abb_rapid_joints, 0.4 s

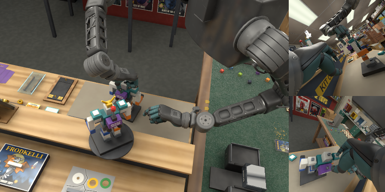R joints 82 24 -102 94 121 -91 -113, 359 -58 199, -9 0 -100, -100 0 9, 26, tips 15 18 124, 15 75 125, 6 43 74, -10 40 66. L joints -47 6 -9 125 106 -26 -112, 320 73 131, 62 -44 -65, -52 38 -76, 21, tips 14 -21 125, 15 -72 126, 6 -43 75, -10 -40 66. Torso joints 496. Base. Camera 659 606 979, -33 -57 -75, -90 44 6
T_ROB_R: MoveAbsJ [81.7,24.4,-101.8,93.9,120.8,-91.2,-113.4], vmax, fine, tool0;
T_ROB_R: g_MoveTo 25.7;
T_ROB_R: Set_thumb [15.1,18.4,124.1];
T_ROB_R: Set_index [14.9,74.8,125.4];
T_ROB_R: Set_middle [6.5,43.4,74.1];
T_ROB_R: Set_ring [-9.8,40.5,65.6];
T_ROB_L: MoveAbsJ [-47.1,6.1,-9.2,124.6,106.0,-25.9,-112.4], vmax, fine, tool0;
T_ROB_L: g_MoveTo 21.2;
T_ROB_L: Set_thumb [14.4,-21.3,124.5];
T_ROB_L: Set_index [15.5,-71.8,125.8];
T_ROB_L: Set_middle [6.4,-43.2,74.6];
T_ROB_L: Set_ring [-10.3,-40.5,65.9];
Set_torso [496.2];
Set_base [0.0,0.0,0.0];

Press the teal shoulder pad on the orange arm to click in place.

T_ROB_R: MoveAbsJ [80.5,24.5,-102.2,93.9,119.7,-90.4,-113.7], vmax, fine, tool0;
T_ROB_R: g_MoveTo 25.6;
T_ROB_R: Set_thumb [15.3,18.0,124.1];
T_ROB_R: Set_index [14.6,75.0,124.7];
T_ROB_R: Set_middle [6.5,43.5,74.3];
T_ROB_R: Set_ring [-9.8,39.7,65.2];
T_ROB_L: MoveAbsJ [-47.3,6.1,-9.1,124.8,106.1,-25.9,-112.5], vmax, fine, tool0;
T_ROB_L: g_MoveTo 21.3;
T_ROB_L: Set_thumb [14.6,-20.4,124.5];
T_ROB_L: Set_index [15.4,-71.3,125.4];
T_ROB_L: Set_ring [-10.3,-40.5,66.0];
